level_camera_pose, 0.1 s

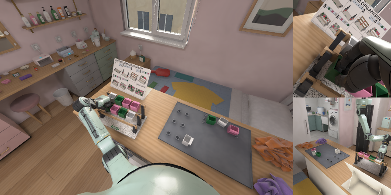R -316 703 554, 4 99 12, 41 -13 90, 0, tips 20 47 148, 31 64 150, 9 64 149, -14 52 68. Base. Camera 845, 0 73 68, 100 0 0
R421676389504599512541487590000t500500500i500500500m500500500r500500500 B500500500

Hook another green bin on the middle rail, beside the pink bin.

Rt499500500i500499500m500499500
